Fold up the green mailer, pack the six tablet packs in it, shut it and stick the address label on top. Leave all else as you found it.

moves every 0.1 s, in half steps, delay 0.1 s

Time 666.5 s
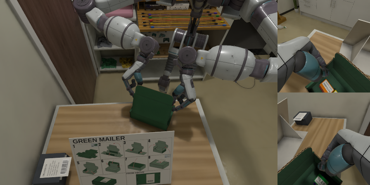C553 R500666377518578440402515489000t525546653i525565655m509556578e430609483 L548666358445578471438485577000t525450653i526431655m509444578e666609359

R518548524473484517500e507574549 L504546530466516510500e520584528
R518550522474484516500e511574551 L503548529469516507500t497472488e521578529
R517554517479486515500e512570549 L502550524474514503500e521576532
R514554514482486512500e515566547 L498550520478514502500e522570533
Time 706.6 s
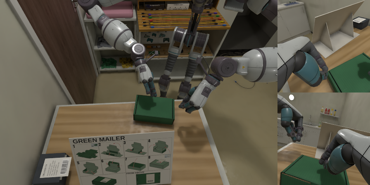C553 R525670379535579449489450414000t516561648i533554652m508555585e429610506 L558663356460591513531500595000t519453650i526441653m509445582e704604378

Rt502491503i497511504m500500496e485530497 L499498498t503489496i504511495e503538485
R500500500m500500499e486528496 Lt503496498i503504498m500500497e500538484
Rt502495502i500507502m500500503e487528497 Lt501504500i500496501m500499497e500536487
Re489526496 L500502500t500507501i496493502e500534487
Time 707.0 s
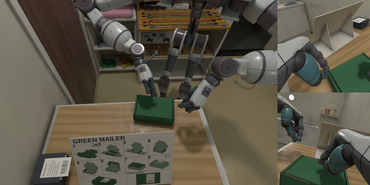C553 R525670379535579449489450414000t514557649i530558653m508555583e426616506 L558663356459591513531500595000t520454650i530440653m509444578e705611375

Re490524498 Lt500506502m500501502e500530490
R500502500t502495501m500500501e493522498 Lt501498500i500502499m500502505e498526491
Ri501507502m500500501e494518499 Lt502484496i502516494m500501506e498522494
R500504500e496516498 L500502500t504473491i504526488m500500502e498518494
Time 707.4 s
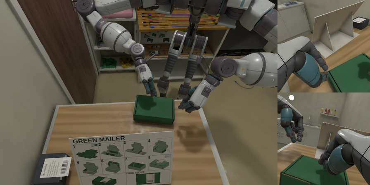C553 R525670379535579449489450414000t514556648i530557653m508555585e424620505 L558663356459590513531500595000t521455650i529440653m509445582e705617373

Re496512498 L498504501i503522489m500499499e497514497
R501504502502500499500 Lt503486495i501515493m500500496e497510497
R501502502i502508502 Lt504493497i504508496m500500497
Rt502497501 Lt503500500i502500500m500500497
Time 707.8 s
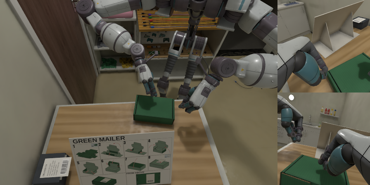C553 R525670379536579450488450414000t514555649i530557653m508555586e424622505 L558663356459591513531500595000t518453650i526441653m509445579e705619372

Lt502507501i501494502m500499497
Lm500499500
Lm500501504
Lt501493498i501508497m500501506
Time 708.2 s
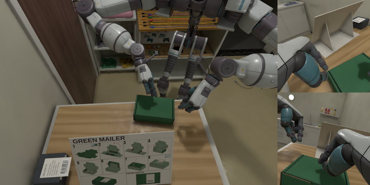C553 R525670379536579450488450414000t514553649i531559654m508555586e424622505 L558663356459591513531500595000t520459651i527435655m509444579e705619373

Lt503480494i503521491m500501504
Ri500505502 Lt504474491i504526487m500499500
Lt503480493i505519491m500500496
Rt502504499i501500500 Lt503488496i504511495
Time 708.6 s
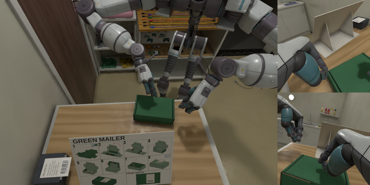C553 R525670379536579450488450414000t515552649i531563655m508555586e424622505 L558663356459590513531500595000t519453650i526441653m509445581e705619373

Rt504516495i502485494 Lt503496499i503504499m500500497
R496488498498502501500t504516495i501484493 Lt501504501i500497501m500499497
R482454494497506503500t503499500i497497498m500500502 Lt500507501i496493502m500499498
R458434490495514504500t501476505i495521505m500500503 Lt500506501m500500502
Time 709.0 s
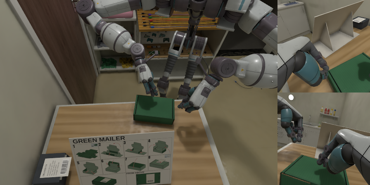C553 R524667378534578448487449415000t517562647i534553651m508555586e424621506 L558663356459590513531500595000t520456650i528438654m509444577e705619373

R428446484491522508500t500471505i493535507 Lt501495499i500506498m500501506
R408472480489530512500t500473504i494531505m500500506e494484528 Lt502482494i501520491
R397486476487534513500t501486502i496514500m500500505 Lt503474491i504527487m500500501
R396486474486534511500i498502498 Lt503479492i502520489m500499497
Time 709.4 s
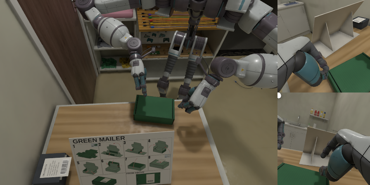C553 R506658374519576438476443422018t517532652i527586657m508554592e423617511 L558663356459590513531500595000t520452649i531442653m509445582e705619373

R397488476488534510500t502499501i498499499 Lt502488496i499512495
R396488474487534513500t502500500i498499499 Lt504495498i503505498m500500497
R396488474487534513500t502501500e502502499 Lt502503501i499498501m500499497
R398492470487536513500i499500499e500504487 Lt501509502i494491503m500499497
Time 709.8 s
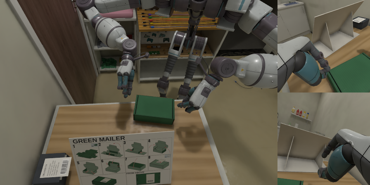C553 R482655368496571429463433435018t520531652i524585655m508555593e423618514 L558663356459590513531500595000t519453650i529440654m509444577e705619373

R402494459486536511500i499500500e501510470 Lm500500502
R409506446487534513500i499500500 Lt501502501i499500500m500502505
R417516431487534513500 Lt502487497i502514494m500502506
R428526422487536513500t501501501i499499500 Lt503475492i504525488m500501503
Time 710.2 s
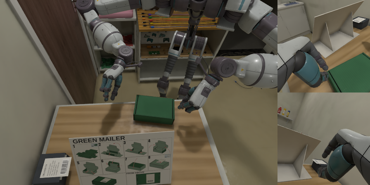C553 R465655359477564427456426449018t520531652i523585655m508555593e424621506 L558663356460591513531500595000t520456651i528440654m509445582e705619372

R437532414486536514500e523552398 Lt503477491i503522488m500499498
R442536411486536514500e531550389 Lt503487495i502513494m500500496
R442536408487536513500e537548387 Lt503494498i503506498m500500497
R442536408489532512500e543552392 Lt501502501i498498501m500499497
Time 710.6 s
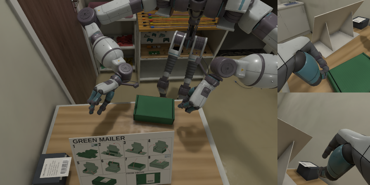C553 R451661342455555430452419467017t521532653i523584655m508555593e429631486 L558663356460591513531500595000t520451649i534445652m509445579e705619372

R445536408490526510500e543544405 Lt501509502i493490503
R449540407492518506500e543536413 Lt501508502m500500501
R458542402e542528419 Lt501503500i499499500m500501505
R468548402e545526422 Lt502488497i502513495m500501506
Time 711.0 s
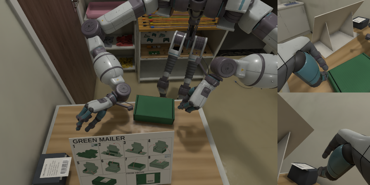C553 R440668324444550434452415477017t521532653i523584655m508555593e437638468 L558663356460591513531500595000t520458651i527436655m509445580e705619372

R480548400e550524420 Lt504476491i504525488m500500503
R489550405e553524423 Lt503476491i503524488m500500499
R495546419e549522431 Lt503484494i503517492m500500496
R497534440 Lt504491497i504509496
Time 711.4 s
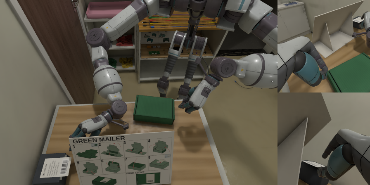C553 R437678305444549434452415477017t521532653i523584655m508555593e447643453 L558663356460591513531500595000t518453650i526442653m509445581e705619372

R499516470 Lt503499499i503502499m500500497
R501506492 Lt502506501i501494502m500499497
Lt501507501i498493502m500499499
Lm500500503
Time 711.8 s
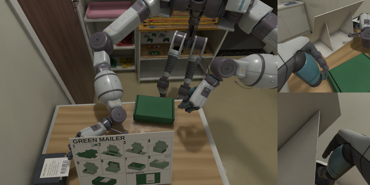C553 R436679301444549434452415477017t521532653i523584655m508555593e450644450 L558663356459591513531500595000t520457650i528437654m509444577e705619372

Lt501494499i501507498m500501506
R502502499 Lt502481494i501521491
Lt504474491i504527487m500500501
R502502499 Lt503479492i503521489m500499497
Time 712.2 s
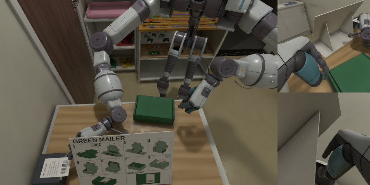C553 R437680301444549434452415477017t521532653i523584655m508555593e450644450 L558663356459590513531500595000t519453649i527441653m509445583e705619372

Lt503487496i503513494
Lt503495499i503505498m500500497
Lt502503501i499498501m500499497
Lt500510502i493490503m500499497
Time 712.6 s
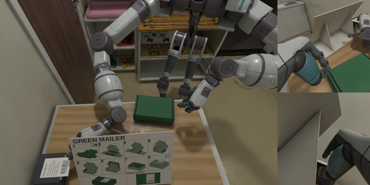C553 R437680301444549434452415477017t521532653i523584655m508555593e450644450 L558663356459591513531500595000t519452649i531441653m509444578e705619373

Rt500502500i500498500 Lm500500501
R491500492 Lt501503500i499499500m500502505
R481502480t500501500 Lt502488497i502514495m500502506
R471504472 Lt504476492i504525489m500501503
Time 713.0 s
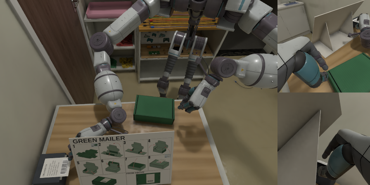C553 R435680299444549434452415477014t521534653i523583655m508555593e451644449 L558663356459591513531500595000t520456650i529440654m509445582e705619372

R473504470 Lt503476491i503523488m500499499
R474502475e512492480 Lt503484494i503516492m500500496
R477498478 Lt504491497i504509496m500500496
R484498487 Lt503499500i503501500m500500497
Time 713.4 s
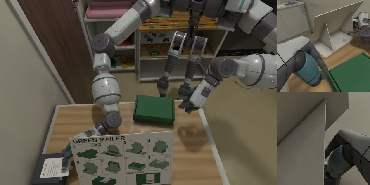C553 R429680294444549434452415477014t521534653i523582655m508555593e453643445 L558663356459591513531500595000t518453649i526441653m509445579e705619373

Lt502506501i501494502m500499497
Lt501507501i498493502m500499500
Rt500503500i500495500 Lm500500503
Rt500505500i501493500 Lt501494499i501507498m500501506
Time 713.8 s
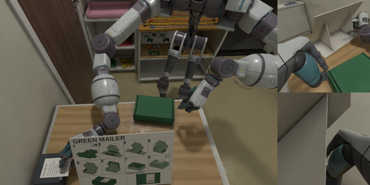C553 R429680293444549434452415477013t521534653i523581655m508555593e454643444 L558663356459591513531500595000t520459650i528435655m509444578e705619373

Rt500505500i501493500 Lt502481495i501521491
Rt500505500i501493500 Lt504474491i504527487m500500501
Rt500505500i501493500 Lt503480492i503521489m500499497
Rt500505500i501493500 Lt503488496i504513494
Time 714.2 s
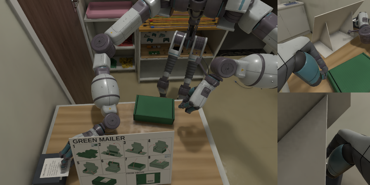C553 R429680293444549434452415477002t521541653i524572656m508555593e454643444 L558663356459590513531500595000t518453649i526441653m509445581e705619373

Rt500505500i501493500 Lt503495499i503505498m500500497
Rt500505500 Lt502503501i499498501m500499497
R500498500t500505500 Lt501510502i493490503m500499497
R501490502t500503499i500496499 Lm500500501
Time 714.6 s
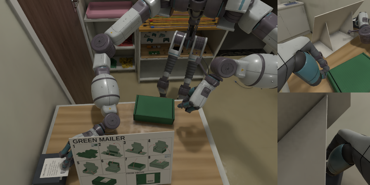C553 R429680294444549434452415477000t521546654i525567656m508555593e454643444 L558663356459590513531500595000t519455650i529439654m509444577e705619373

R501482504t501509497i502488496m500500497 Lt501503500i499498500m500501505
R504476507t501514494i503481493m500499496 Lt502488497i502513495m500501506
R507468512t502517493i504480492 Lt503476492i504524489m500501503
R510458515m500500496 Lt503476491i503523488m500500499
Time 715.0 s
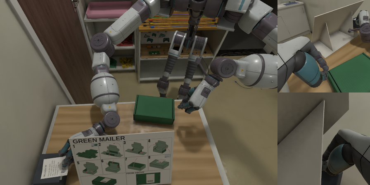C553 R430676295444549434452415477000t522549652i527563655m508554590e452642446 L557663356459590513531500595000t520453649i528441653m509445583e705619373

R508448516i502483493m500500496e476474518 Lt503484494i503516492m500500496
R510438518m500500496e471468519 L500500500t504492497i504509496
R511436530t502514495m500500496e468470527 Lt503499500i503501500m500500497
R519448549e465480542 Lt502507501i502494502m500499497
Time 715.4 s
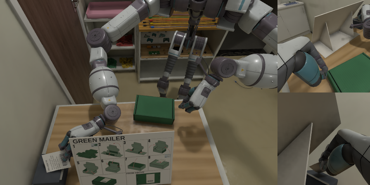C553 R432664299444549434452415477000t521550652i528563655m509554585e446636450 L558663356459590513531500595000t519453649i530441653m509445578e705619373

R526466569t504514495m500500496e464486553 Lt500508502m500499500
R528476578e463490559 Li498495502m500500503
R529482580t505514495m500501497e467494558 Lt501494499i500507498m500501506
R531490578e470496555 Lt503480494i501521491
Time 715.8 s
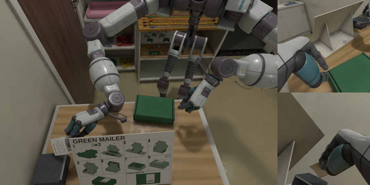C553 R437658314444549434452415477000t521550652i528563655m509554580e439634461 L558663356459590513531500595000t520459651i528436655m509445581e705619373

R531490578e473496556 Lt504473490i504527486m500500501
R532494580m500501499e476498553 Lt503479492i504520489m500499497
R528492568e482498544 Lt503487495i504512494
R516498539 Lt503495498i503505498m500500497
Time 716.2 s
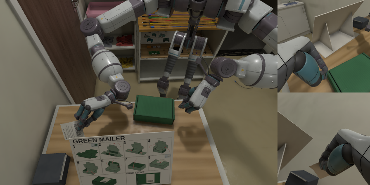C553 R444656329444549433452415477000t521550652i528563655m508556579e434633472 L558663356459590513531500595000t519453649i529442653m509444580e705619373

R505500512t506514495 Lt501503501i499498501m500499497
Lt501509503i494490504m500499497
Lt501508502i497493502m500500501
Lt501502501i499500500m500502505
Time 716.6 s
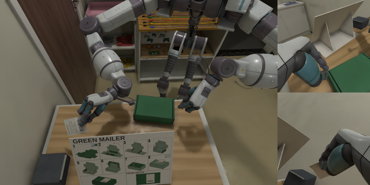C553 R444656330444549434452415477000t521550652i528563655m508556579e434633473 L558663356459590513531500595000t520458651i528435655m509444577e705619373

Lt502487496i502514494m500502506
R498500501t507514495 Lt503475491i503525488m500501503
R498500501 Lt503476491i503523488m500499499
R498498501 Lt503483494i502516492m500500496
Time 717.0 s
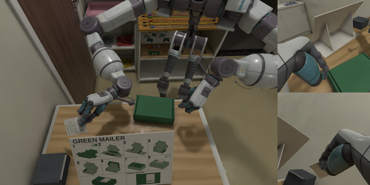C553 R444656331444549434452415477000t521550652i528563655m508556579e433633473 L558663356459590513531500595000t518453649i526442652m509445582e705619373

Lt504491497i504509496m500500496
Lt503498499i502502499m500500497
Lt502506501i501494502m500499497
R501500502t508514495 Lt501507501i498493502m500499500
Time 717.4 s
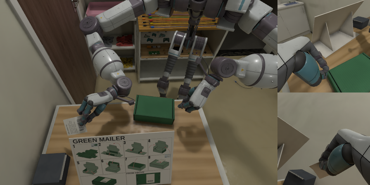C553 R444656331444549434452415477000t521550652i528563655m508556579e433633473 L558663356459591513531500595000t519454650i528440653m509445577e705619373

R522496526498490494500 Lt501506502i499495502m500500503
R550492557496476485500e475486567 Lt501494499i501507498m500501506
R567488582492468478500e467480592 Lt503481494i502521491
R571484586491466476500e469476595 Lt504473490i504527486m500500501
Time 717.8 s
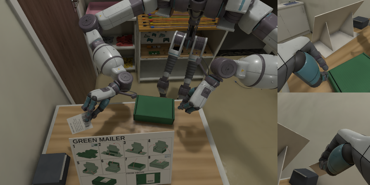C553 R452654339457551426449418473000t522550652i528563655m508556579e430631484 L558663356459590513531500595000t520455650i526441653m509445582e705619373

R573488585492464475500e475480598 Lt504479492i506520490m500499497
R573488580492464475500t509515495e479478595 Lt503487495i504512494
R575492578492464475500e484476588 Lt502494498i503505498m500500497
R579494574492464475500 Lt501502501i500498501m500499497
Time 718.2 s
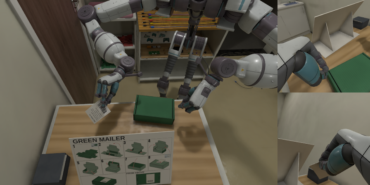C553 R468652355484552416443426465000t522550652i528563655m508556579e425627502 L558663356459590513531500595000t520452649i533443652m509444579e705619373

R583498569492464475500 Lt500508502i494491503m500499497
R589504561492464475500 Lm500500501
R593510553491464476500e500500544 Lt501502500i499499500m500501505
R597514545491464476500e500502531 Lt502487497i502514495m500502506
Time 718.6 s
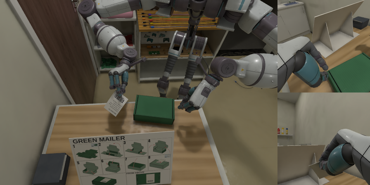C553 R487653367512548413441433455000t522550652i528563655m508556579e425626514 L558663356459590513531500595000t520459651i527435655m509444579e705619373

R596516541492464475500 Lt504476492i504525488m500501503
R597516539492464475500 Lt503476491i503524488m500500499
R599518532492464475500 Lt503484494i503517492m500500496
R603518521492464475500e508534488 Lt504491497i504509496
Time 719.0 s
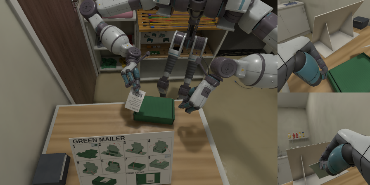C553 R507655375539539416443439445000t522550652i528563655m508556579e426630517 L558663356459590513531500595000t518453650i526441653m509445580e705619373

R599518504495470481500e510538465 Lt503499499i503502499m500499497
R586516491495480488500e513542453 Lt502506501i501495502m500499497
R558510489498490494500 Lt501507501i498494502m500499500
Lm500500503
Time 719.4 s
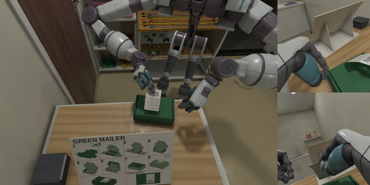C553 R524658375554532422445443439000t522550652i528563655m508556579e428637509 L558663356460591513531500595000t520457650i528437655m509444577e705619373

Lt501494499i501507497m500501506
R498500501500498500500 Lt502481495i501520491
Lt503474491i503526487m500500501
Lt503482494i502517492m500500496
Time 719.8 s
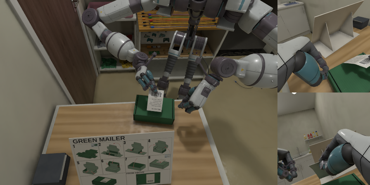C553 R524658375555532423446443438000t522550652i528563655m508556579e428637509 L558663356459591513531500595000t519453650i528441653m509445582e705619373

Lt502491497i501510496m500500496
Lt503498499i503502499m500500497
R499504498 Lt502506501i501495502m500499497
R495522491500502497500 Lt501507501i499494502m500499500
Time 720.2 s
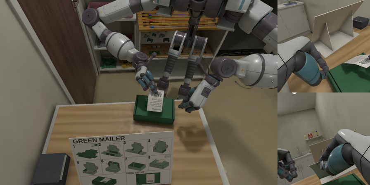C553 R524658375555532423446443438000t522550652i528563655m508556579e428637509 L558663356459590513531500595000t519454650i528439654m509445578e705619373

R493538485499504496500 Lm500500503
R495542488 Lt501491498i501510496m500501506
R499534498e506516495 L493502501t503478493i503523489m500501504
R502526509500502500500e503508500 L468506505t504474491i504526487m500500501
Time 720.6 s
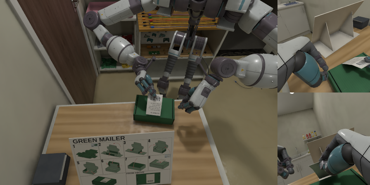C553 R523665373554531422444444439000t522550652i528563655m508556579e430642508 L557663356459590513531500595000t520454650i527441653m509445582e704619372

R503524516e502506506 L444512510t503481493i504518491m500500497
R502524519 L428516513t503489496i503511495
R501526520 L426518511t503497499i503504499m500500497
R502532522498500501500 L426518511t502505501i501496502m500499497
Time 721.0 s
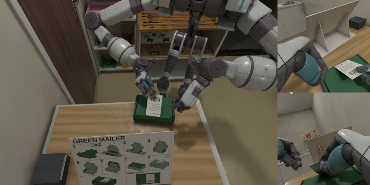C553 R524670376553531421443444440000t522550652i528563655m508556579e430643510 L545666358460591513531500595000t519453650i529440653m509445579e691624366

R502536522496500501500 L429520512500498500500t500507502i498494502e421524470
R503534516 L434526511t500506501m500500502e426524476
R500526510496498501500 L438532510t501497499i500504498m500501505e434526482
R501514504 L451534507t503483495i503517493m500501505e447528489
